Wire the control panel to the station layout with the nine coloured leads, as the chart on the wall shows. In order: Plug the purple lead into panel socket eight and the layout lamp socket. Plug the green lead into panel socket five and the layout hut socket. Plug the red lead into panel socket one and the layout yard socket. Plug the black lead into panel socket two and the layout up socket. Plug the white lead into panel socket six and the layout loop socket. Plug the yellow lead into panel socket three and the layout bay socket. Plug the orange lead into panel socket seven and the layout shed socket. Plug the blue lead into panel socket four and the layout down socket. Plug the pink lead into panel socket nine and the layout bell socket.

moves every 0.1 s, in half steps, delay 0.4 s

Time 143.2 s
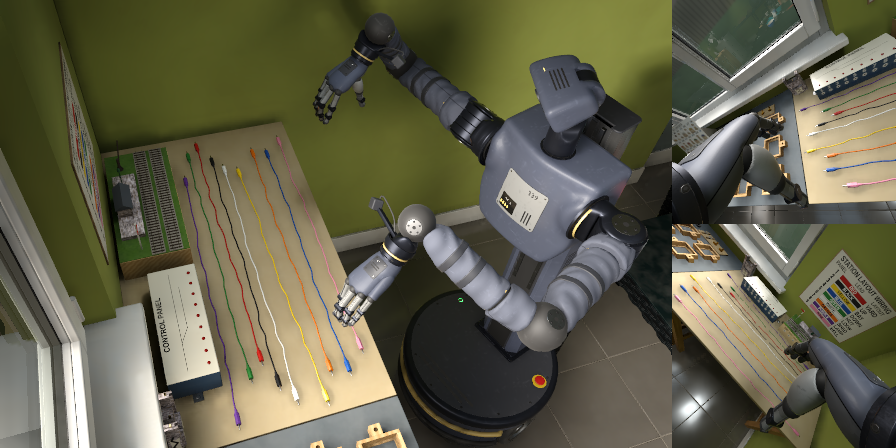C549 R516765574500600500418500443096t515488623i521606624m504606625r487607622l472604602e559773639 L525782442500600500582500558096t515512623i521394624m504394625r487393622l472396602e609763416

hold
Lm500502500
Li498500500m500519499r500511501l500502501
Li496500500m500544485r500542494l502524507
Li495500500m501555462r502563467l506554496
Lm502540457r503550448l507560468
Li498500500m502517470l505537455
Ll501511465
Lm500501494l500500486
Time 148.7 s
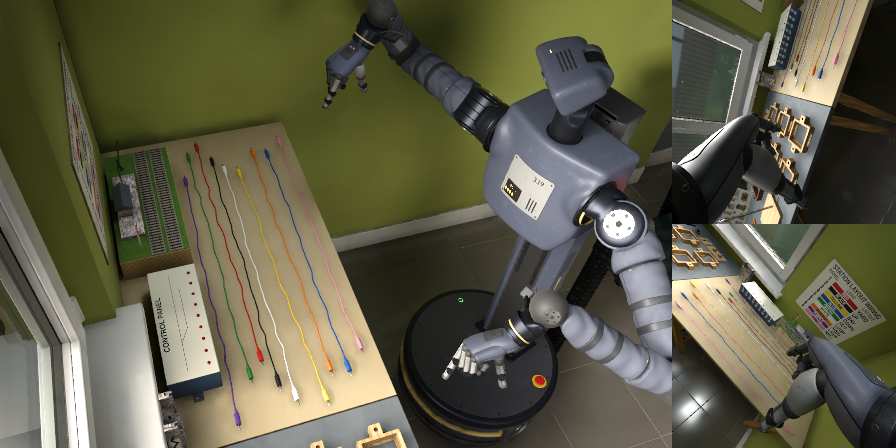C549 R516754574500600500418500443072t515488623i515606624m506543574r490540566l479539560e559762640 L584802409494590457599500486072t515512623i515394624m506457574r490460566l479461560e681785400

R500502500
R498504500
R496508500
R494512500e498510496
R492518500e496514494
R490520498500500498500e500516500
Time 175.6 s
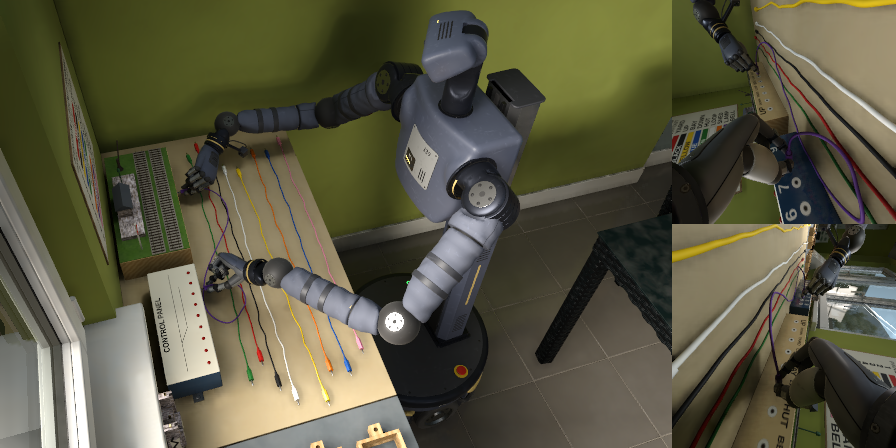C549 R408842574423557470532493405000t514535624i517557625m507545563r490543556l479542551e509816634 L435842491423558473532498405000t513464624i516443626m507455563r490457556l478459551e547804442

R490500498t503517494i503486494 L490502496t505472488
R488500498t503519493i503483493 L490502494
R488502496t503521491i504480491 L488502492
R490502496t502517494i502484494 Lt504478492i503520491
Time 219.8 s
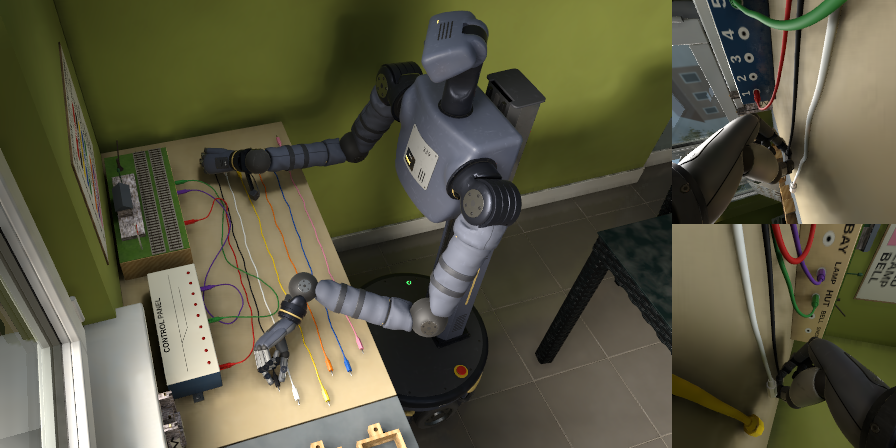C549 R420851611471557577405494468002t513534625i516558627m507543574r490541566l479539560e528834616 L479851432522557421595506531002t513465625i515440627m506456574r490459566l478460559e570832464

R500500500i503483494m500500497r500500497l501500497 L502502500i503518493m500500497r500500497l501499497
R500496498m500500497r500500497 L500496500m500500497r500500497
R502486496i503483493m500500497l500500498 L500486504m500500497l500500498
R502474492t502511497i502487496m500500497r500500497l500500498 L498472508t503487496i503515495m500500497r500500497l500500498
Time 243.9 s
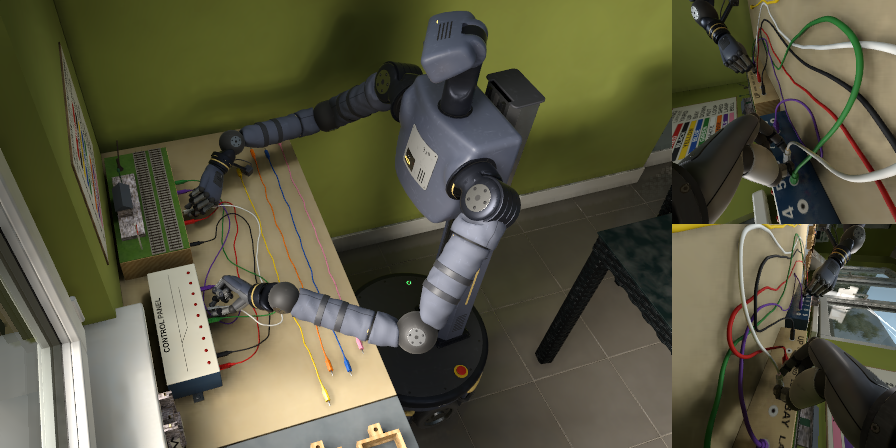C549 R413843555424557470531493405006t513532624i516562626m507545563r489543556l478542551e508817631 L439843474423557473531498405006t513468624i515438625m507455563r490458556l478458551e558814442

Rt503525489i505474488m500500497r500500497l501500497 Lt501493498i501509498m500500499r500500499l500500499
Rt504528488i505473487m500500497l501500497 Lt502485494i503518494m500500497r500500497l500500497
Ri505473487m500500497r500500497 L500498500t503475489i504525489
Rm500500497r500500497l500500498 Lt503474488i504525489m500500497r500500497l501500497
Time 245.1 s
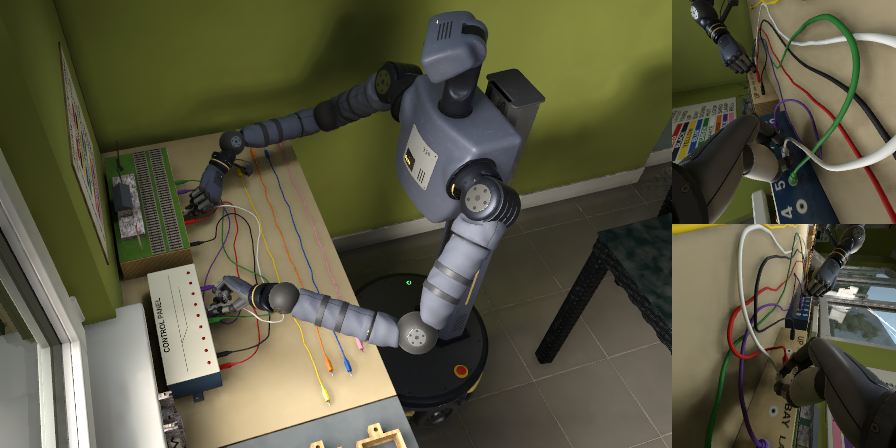C549 R413843555423557470531493405000t514537624i517557626m506544567r491540559l479540554e508817631 L440843474423558473532498405000t514460623i518440625m506456568r490460560l479460554e559814442

Lr499499499l500499499
hold
R502500500r500502499
Rt506531485i506469483 Lt502486494i502514495r500498499l500499500
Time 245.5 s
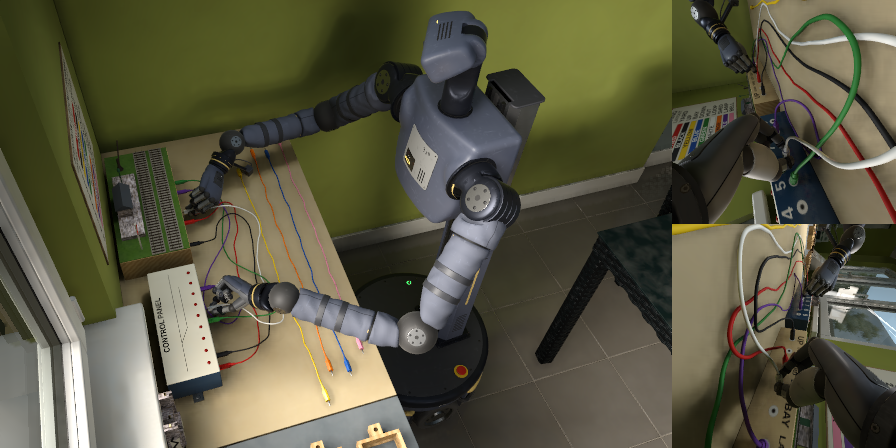C549 R413843555423557470531493405000t514537624i517557626m506544564r490541557l478541552e508817631 L440843474423558473531498405000t516461624i516439625m506456564r491459557l479460552e559814442

R498500500t507534482i507466480 L498498498t502483493i502517494
R496500500t507535482 L496498496t502482492i503518493
R492498498 L492498494t502481492i503519493
R488500496i508465480 L490498494t502478490i504522491
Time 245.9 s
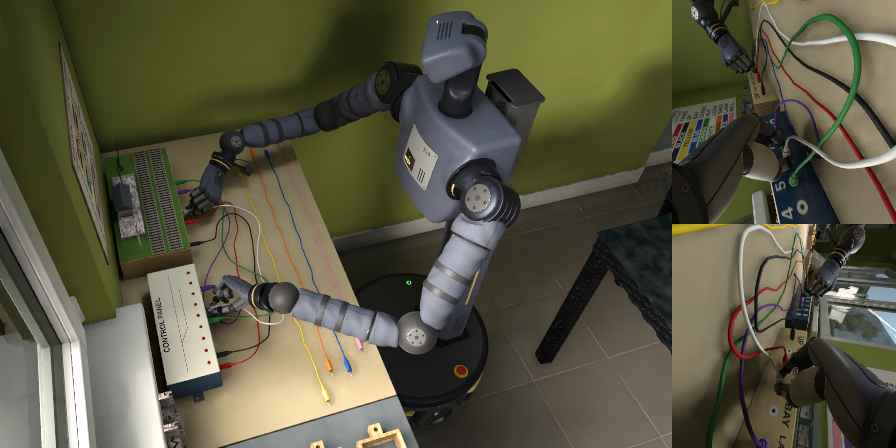C549 R413843555423557470531493405000t513537624i517557626m506545563r490542556l478541551e508817631 L440843474423558473531498405000t516461624i516439625m506455563r490458556l478459551e559814442

R484500498 L488498490t502475488i504526488
R482502500 L486500488t503472486i504529486
R480502498 L484502490t503469483i503532483
R478502497 L482500490t504468482i506533482
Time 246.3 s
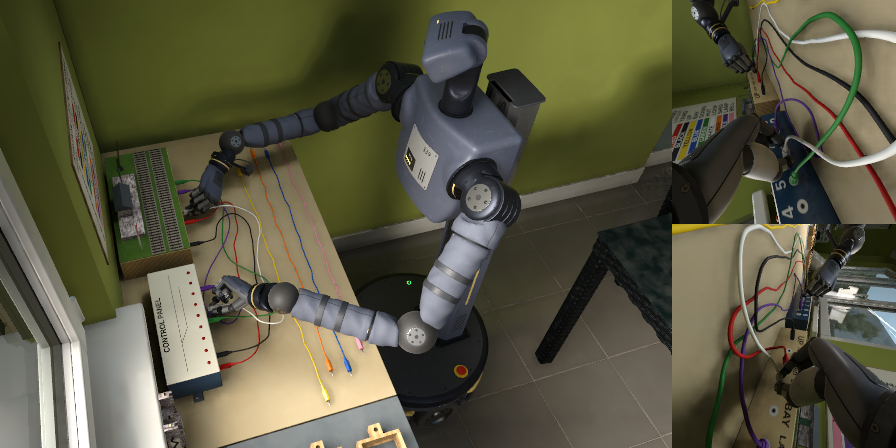C549 R413843555424557470532493405000t514538624i516557625m506545563r490543556l478541551e508817631 L439843474423558474531498405000t517460623i517439625m506455563r490457556l478458551e558814442

R478502499 L482498488
R478502499 L482498488i506533483
R478502499 L482498488
R478502497 L480498490
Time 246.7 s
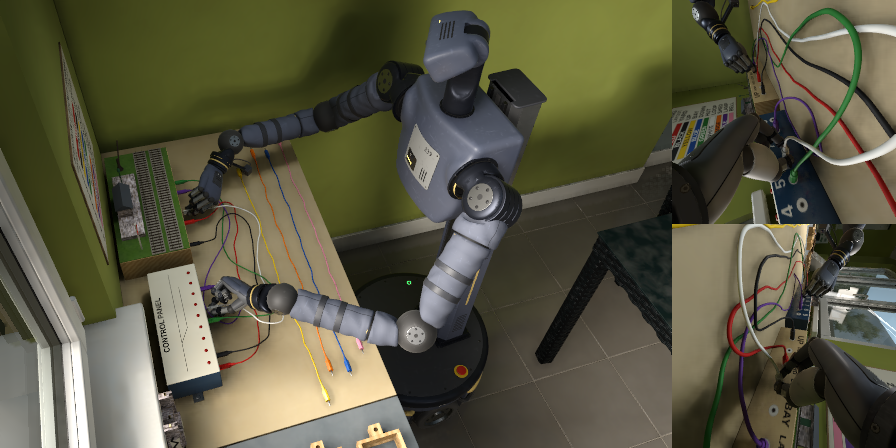C549 R413843555424558470532493406000t515538624i516557625m506545563r490543556l478541551e507817630 L439843474423558474531498405000t517459623i516440625m506455563r490457556l478458551e557813442

R478502497
hold
Lt501469483
R484502500t503534482 L484494494
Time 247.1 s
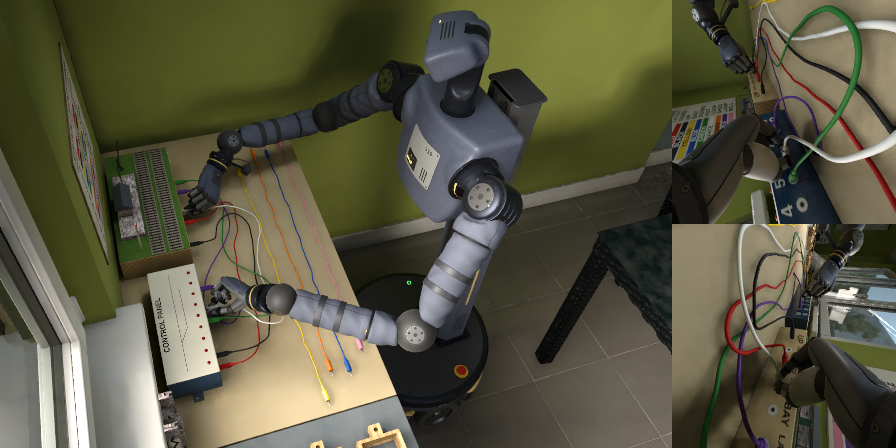C549 R412842555424558470532493406000t516538624i516557625m506545563r490543556l478541551e506817629 L439843473423558474530498405000t517458623i516440625m506455563r490457556l478458551e557813442

Rt504535482
R484502500 L490484496t500476486
L490486498t498488494i503520491m500500502r500502502l501501502
L496494504t496504501i500503499m500500504r500501503l500501503
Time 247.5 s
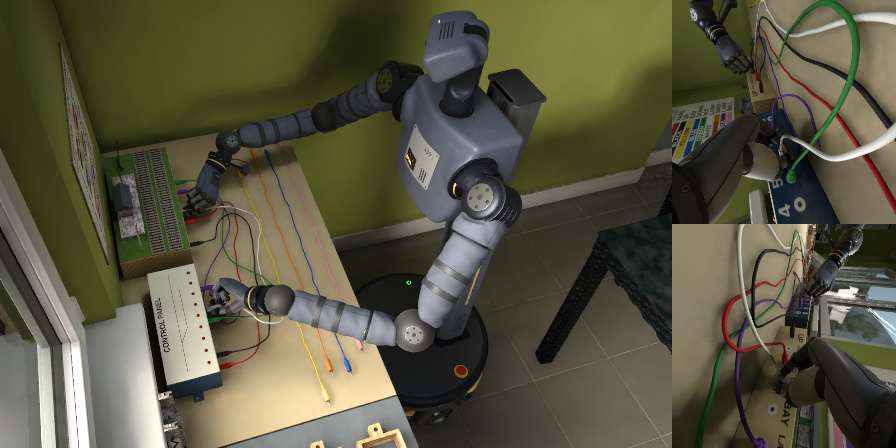C549 R411842554424558470532493406000t516538624i516557625m506545563r490543556l478541551e506817629 L438845473423559474531498405000t519452621i517444624m506455563r490457556l478458551e556813443

L502504510t495515503i498492501m500502508r500502506l501502505
Lt495515503i497491501m500501507r500500504l500501502
L500504504i498494501m500501504r500500503l500500502
R484502500 L498506500i499499501m500500502r500500502l500500502
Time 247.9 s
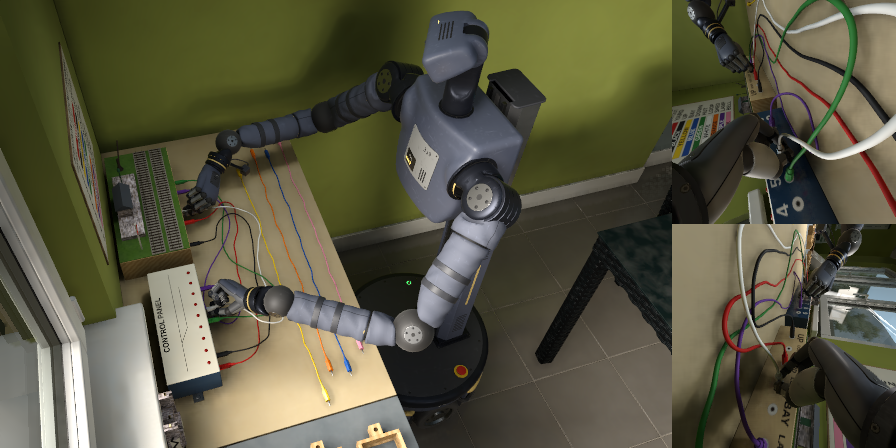C549 R411842554424558470532493406000t516538624i516557625m506545563r490543556l478541551e506817629 L437844473423558473531498405000t521452621i520444624m506455564r490458557l478458552e556813443

L498504498m500500501
R484502498 L506496498t500504501
L512490498r500501501
L508492500t500504501l501501501
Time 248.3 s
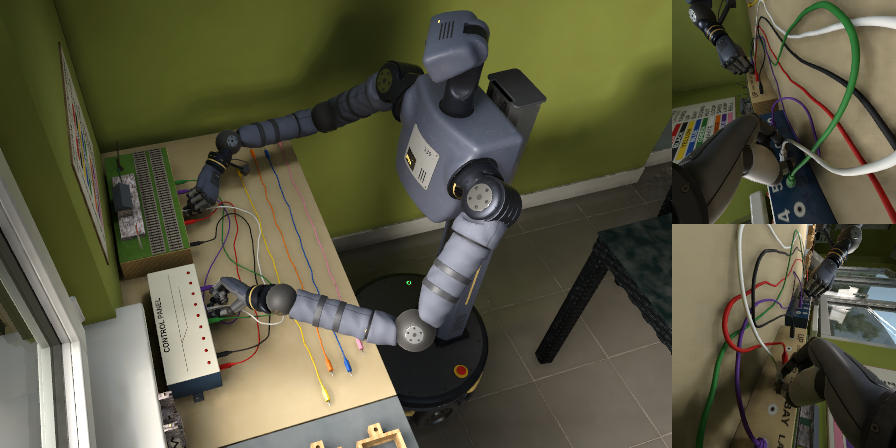C549 R411842554424558470532493406000t515538624i516557625m506545563r490543556l478541551e506817629 L438844474422557473531498405002t516464623i516437625m506457571r490458562l478460556e557814443

hold
Lt499500500
Lt499495500i500506500m500500502r500500502l500500502
hold
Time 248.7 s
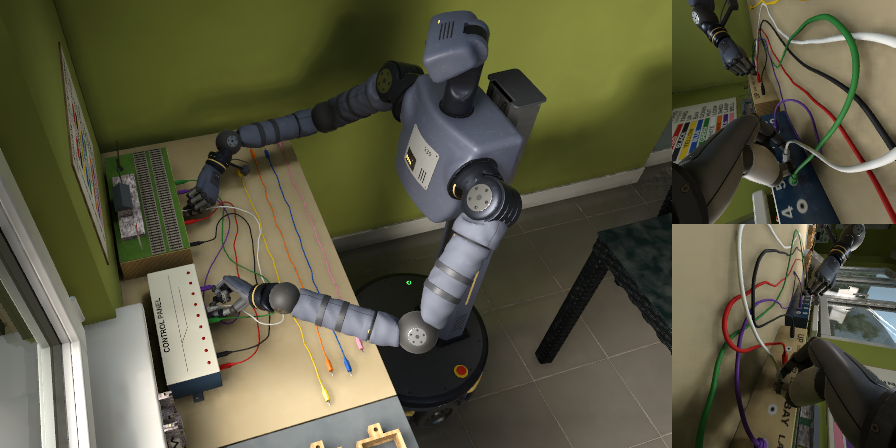C549 R411842554424558470532493406000t515538624i516557625m506545563r490543556l478541551e506817629 L440843474422557473531498405005t516468624i516437626m506457572r490459564l478460557e558814442

Li500504500l500500501
Lt500496500i500500499
Lt501495498i502509497
Lt502485494i504520493m500500498r500500498l500500498
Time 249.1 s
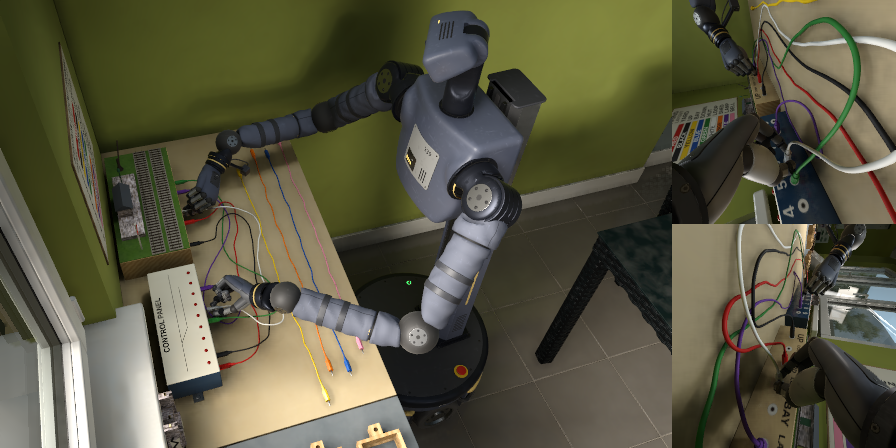C549 R411842554424558470532493406000t515538624i516557625m506545563r490543556l478541551e506817629 L440842474422557473531498405003t515466624i516439626m506457573r490460565l479461559e559814442

Lt503476489i505529487m500500497r500500497l501500497
Lt503474489i505530486m500500497r500500497
Lm500500497r500500497l501499497
Lt504475489m500500497r500500497
Lt505474488m500500497r500500497l500500498
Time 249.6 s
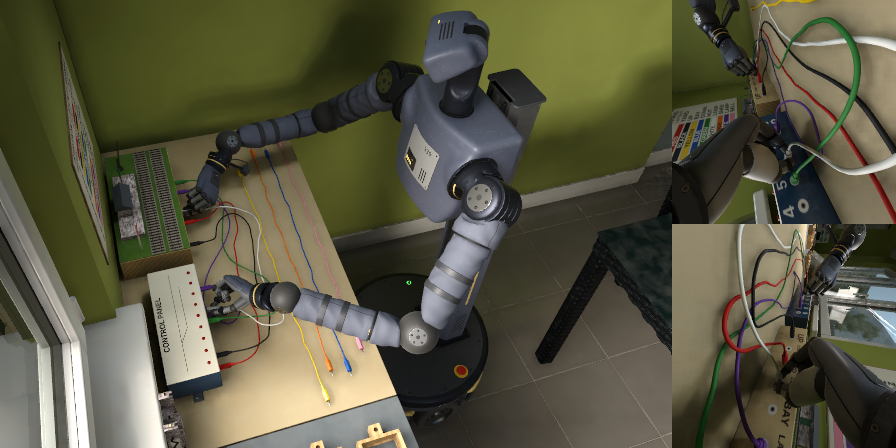C549 R411842554424558470532493406000t516538624i516557625m506545563r490543556l478541551e506817629 L440842474422557473531498405000t515463624i517441626m506457574r490460565l478461559e559814442

Lm500500497r500500497l500500498
hold
Lt506470486i507533483m500500497r500499497l500499498
L494502496t506467483i507535480m500500497l500499498
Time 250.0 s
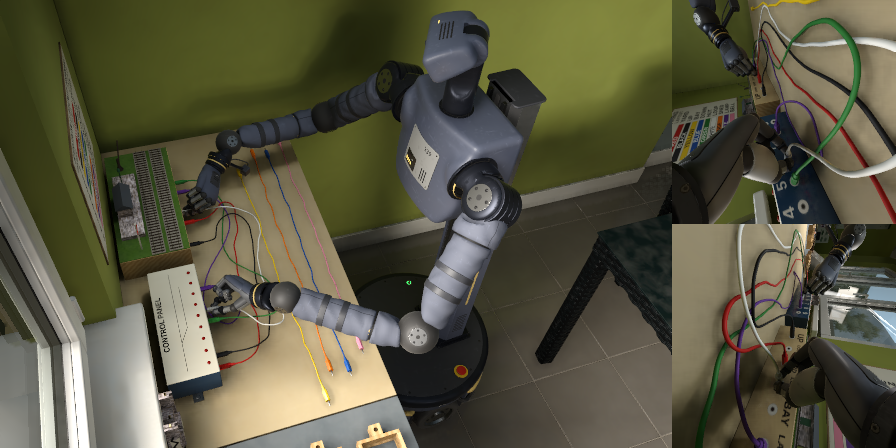C549 R411842554424558470532493406000t515538624i516557625m506545563r490543556l478541551e506817629 L440842475422557473531498405000t514463624i516443626m506457570r490460561l479460555e559814442

L490502494i508536479m500500497
L486504492t507467482m500499498r499499499l500499499
L484504492l500499499
R484502500 L482502488
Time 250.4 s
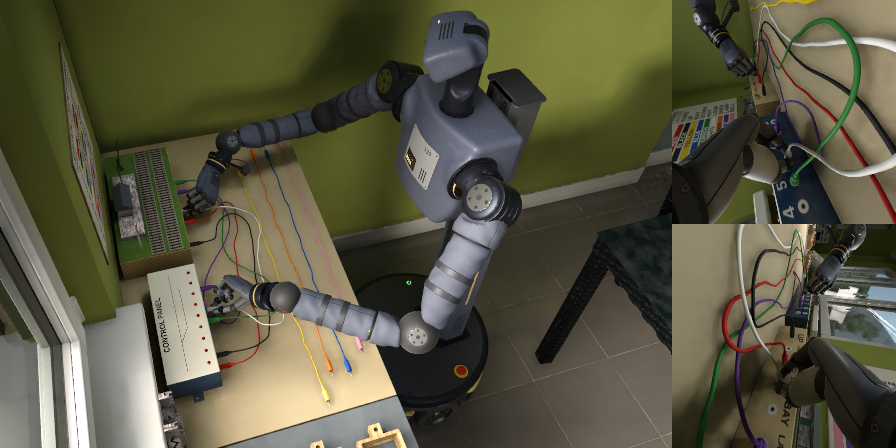C549 R411842554424558470532493406000t515538624i516557625m506545563r490543556l478541551e506817629 L440842474422557473531498405000t514462624i516442626m506456566r490459558l479460553e559814442

L480504486m500499499r500498499
L478504487
L478504487t504467483
L478504485
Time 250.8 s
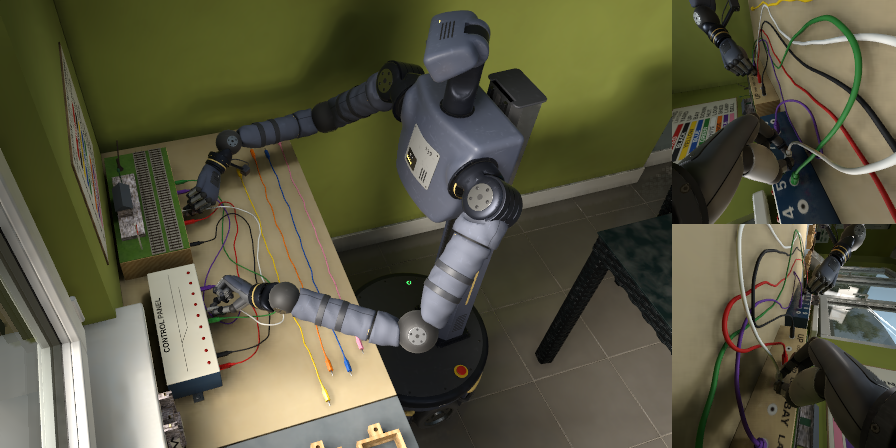C549 R411842554424557470532493406000t515538624i516557625m506545563r490543556l478541551e506817629 L440842474423558474531498405000t516462623i516442626m507455563r490458556l478458551e558813442

L482504486
L482502486
L480502488
hold
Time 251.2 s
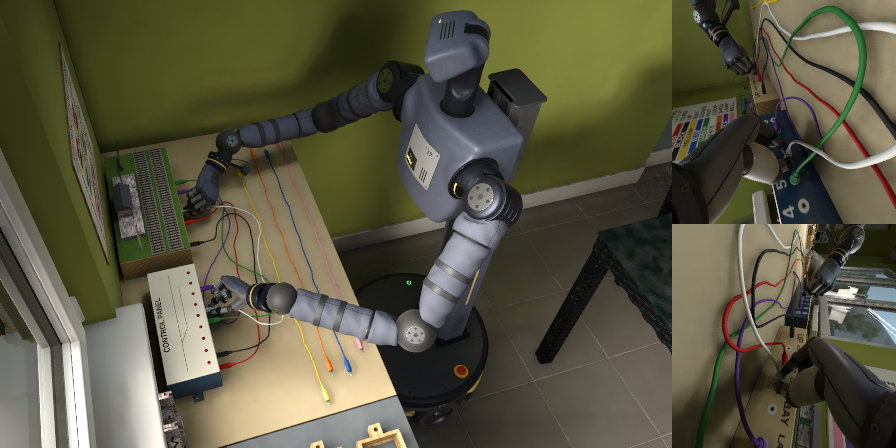C549 R411842554424557470532493406000t515538624i516557625m506545563r490543556l478541551e506817629 L438843474423558474531498405000t516462623i516442626m507455562r490457556l478458551e557813443

hold
L484504486
L488502486
L486502488
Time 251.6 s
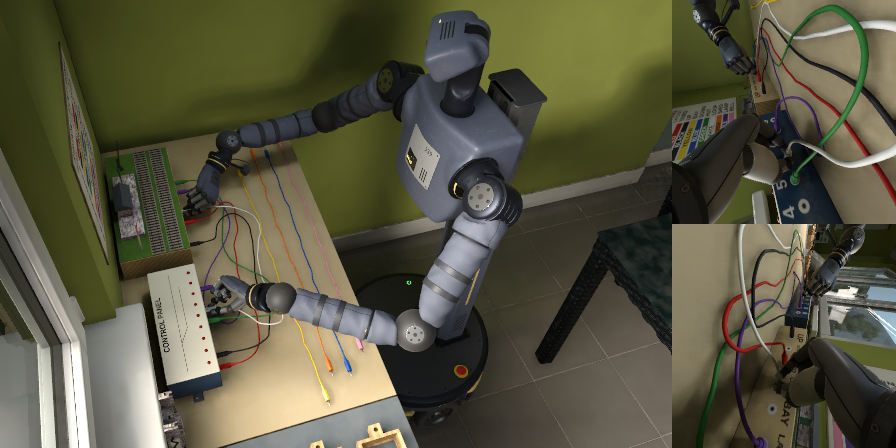C549 R411842554424557470532493406000t515538624i516557625m506545563r490543556l478541551e506817629 L438842474423558474531498405000t516462623i516442626m507455562r490457556l478458551e556813443

L482504488
R484504498 L482504486
L482506482
L480506484
L478504487
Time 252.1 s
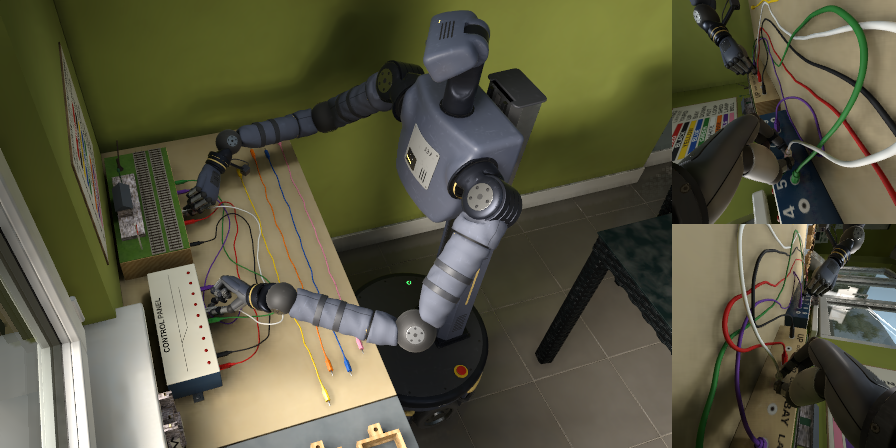C549 R411842554424557470532493406000t515538624i516557625m506545563r490543556l478541551e506817629 L438842474423558474531498405000t516462623i516442626m507455562r490457556l478458551e557813442

L480504484
L480502482
hold
hold
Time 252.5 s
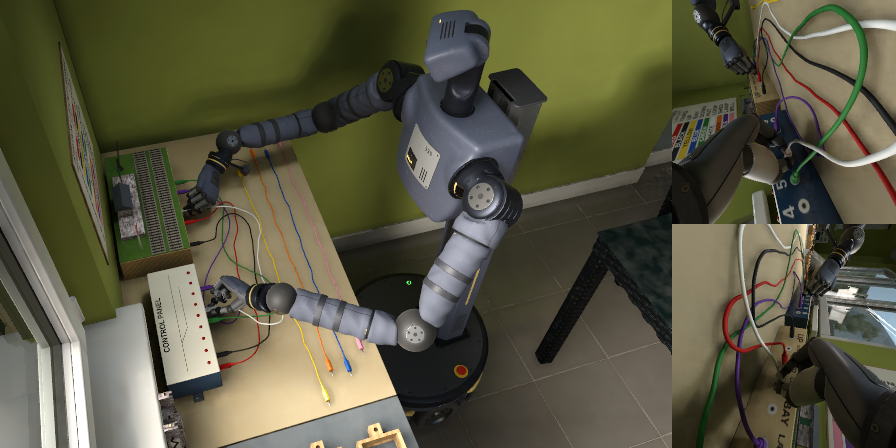C549 R411842554424557470532493406000t515538624i516557625m506545563r490543556l478541551e506817629 L438842474423558474530498405000t516462623i516442626m507455562r490457556l478458551e556813442

L488504488
L496504494
L502504498
L506504502
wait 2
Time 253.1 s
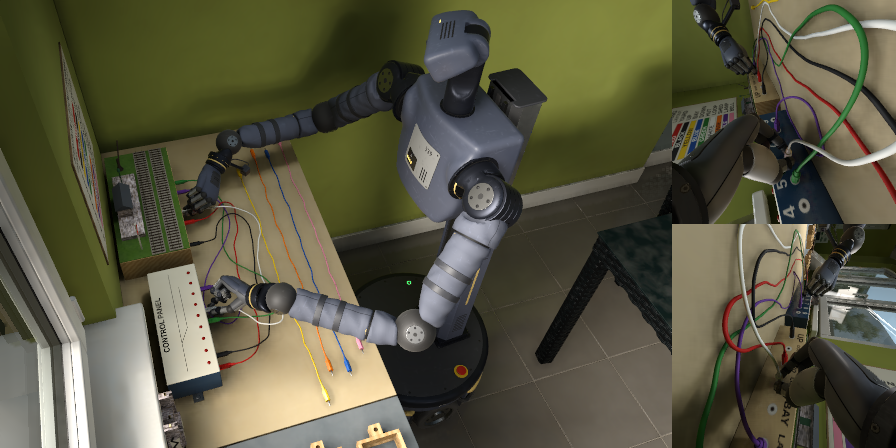C549 R411842554424557470532493406000t515538624i516557625m506545563r490543556l478541551e506817629 L438842474423558474531498405000t516462623i516442626m507455562r490457556l478458551e557813442

R492500498t503527487i505472486 L500502500t506474488i506529486
R500500498t501509497i502490497 L496500500t502491497i502510497
R500500498t500499500i500501500 Lt500501500i500499500
R500498498t500498500i499502500 L498496500t499502500i500498500
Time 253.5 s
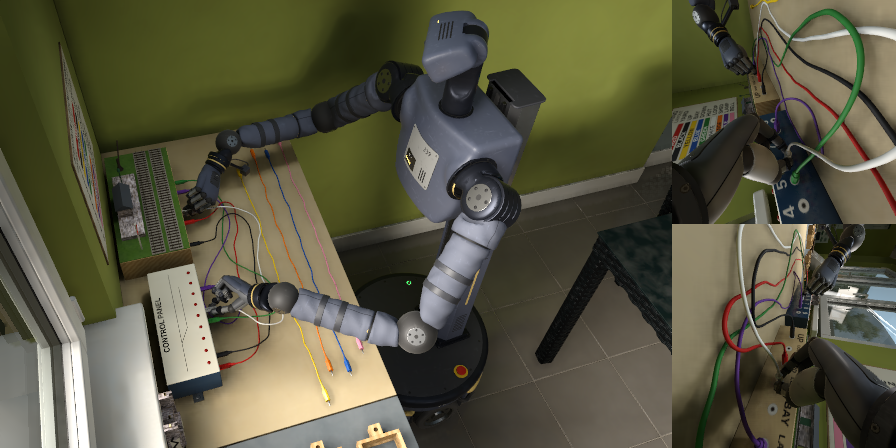C549 R411842554424558470532493406000t515538624i516557625m506545563r490543556l478541551e506817629 L439842474422557473531498405000t513462623i516442626m507455562r490457556l478458551e558813442

R500484500502500496500t500498500i499503500 L498484502502500496500t499503500i499497500
R504468504504502492500t500497500i499504500 L504466502504498492500t499504500i499497500
R514450516504508488500t500496500m500498503r500498504l500499502 L518454498506490490500t500505500i499497499m500501505r500502504l500502504
R527440529502518486500m500499504l500498505 L530450487506478490500t501504501m500502507r500501503l500501503
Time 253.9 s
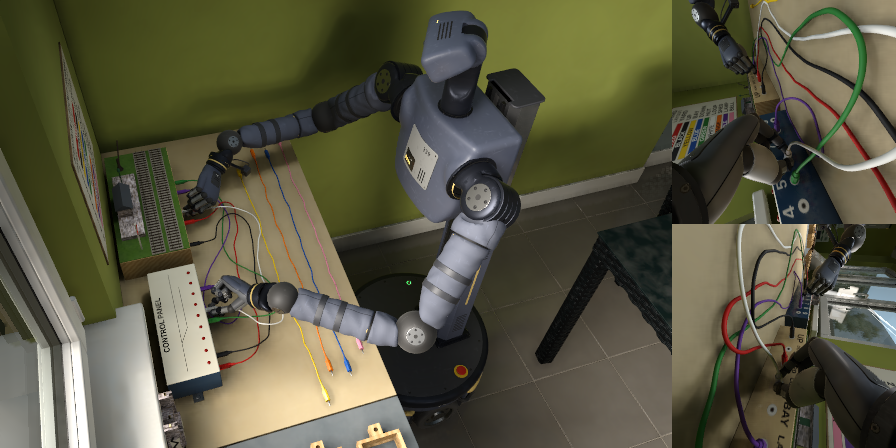C549 R412842554424557470532493405001t515536624i516558626m506545563r490543556l478541551e506817630 L439842474423558473531498405000t514463623i516441626m507455562r490457556l478458551e558813442

R533450543500528490500m500499508r500498507l500499504 L538460481506470492500m500503506r500502507l501502505e522518503
R537472549498534496500r500500504 L541476477506466496500t501501501i500501500m500500505r500501504l501500503
R537486549498536500500m500501504r500500504l501500502 L541486475504462500500i500501500m500500505r500500504l500500503
R535492547498536500500m500500502 L539488473504462502500t501500500m500499504r500500502l500500502
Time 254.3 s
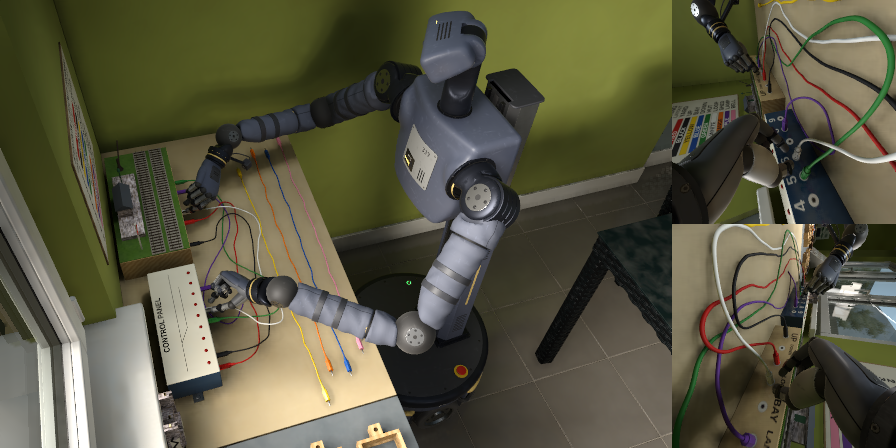C549 R414834556427563475527493404007t515532624i515563626m506544565r490542558l478541553e506812636 L441835473428563471536499407007t513468623i515437626m507455565r490458558l478459553e558812440

R531496543498536498500m500500502r500500502l500500502 L539492473504462504500r500500502
R527500539498538498500m500500502r500500502l500500502 L539494471502462504500l500500501
R525502537500538496500m500500502 L537496471500462504500r500500502l501500501
R523504535500536494500r500499501 L537496471500462502500r500501501
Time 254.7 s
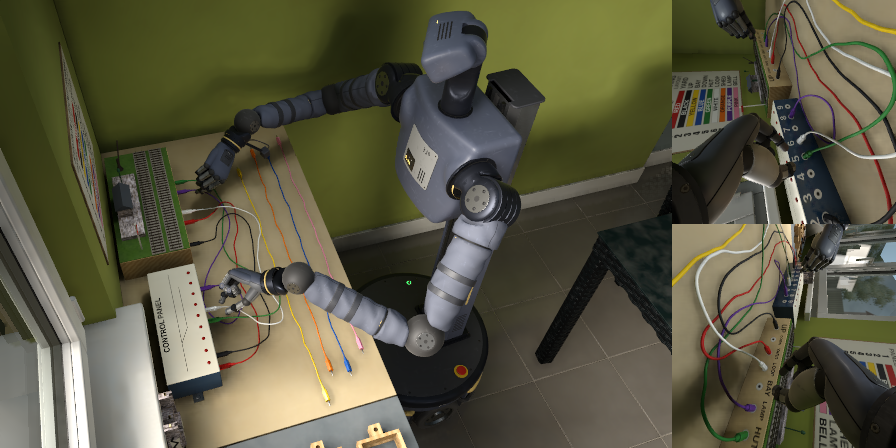C549 R421829566425565491505492400008t515531624i515563626m506544571r490541563l478540556e513811644 L449830468437566458556501417008t514470625i515436625m507457572r490459563l478460557e563817442

R521508534498536492500 L541498471502462502500r500501501
R519510532498536492500l500499501 L543500471502462502500l500501501
R519510532498536492500e529538459 L545502467502462502500
R519510530498536492500 L547504465504464500500
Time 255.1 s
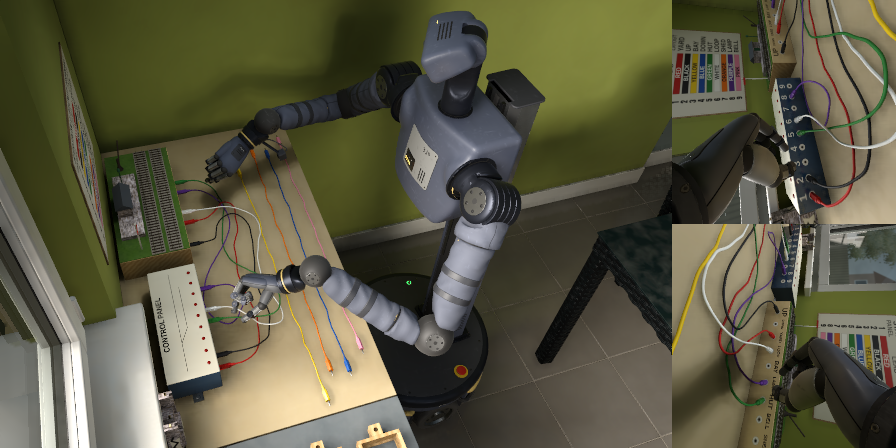C549 R427828576426566510478490403008t515531624i515563626m506544574r490541566l478540559e524817645 L458829461449565444577505437008t515470624i515437625m507456574r490459565l478460558e570823447

R517512526498534492500 L549506461504464500500
R515514524498534490500 L551506459506464500500
R515514526496534490500 L555508457508464498500
R515512524494534492500 L561514453510466498500
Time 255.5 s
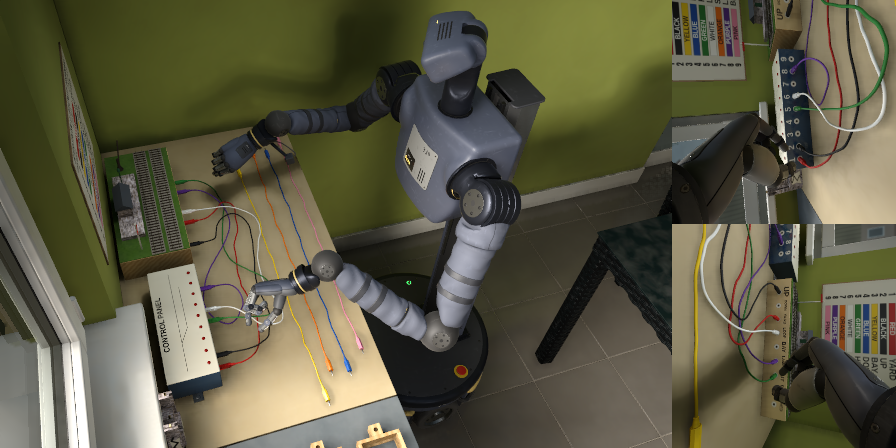C549 R432830584435571528453491412008t515531624i515563626m506543574r490540566l478539560e531825638 L468828454466566433592508461008t515470624i515437625m507456574r490460566l479461559e575828453

R515514524494534492500 L567518446512468498500
R515512526494534492500 L571520442516468498500
R513514526494534492500 L573522440518470498500
R513514526494534492500 L573524440518472498500
